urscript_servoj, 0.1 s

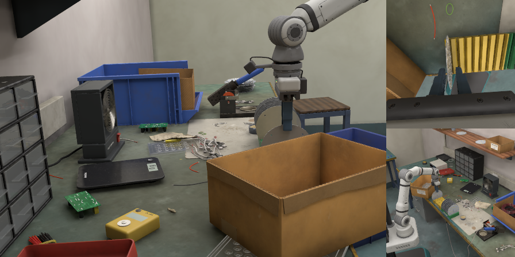R joints -39 15 100 -1 65 22, 445 304 897, 0 -1 -100, 29 -96 1, 19. Torso joints 296. Camera 250 1390 1201, 36 -89 -27, -93 -36 -5
servoj([-0.6742, 0.2609, 1.7452, -0.0121, 1.1388, 0.3825])
rq_move(211)
set_torso([0.296])

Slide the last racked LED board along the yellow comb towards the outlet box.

servoj([-0.6721, 0.2668, 1.7599, -0.0122, 1.1177, 0.3807])
rq_move(227)
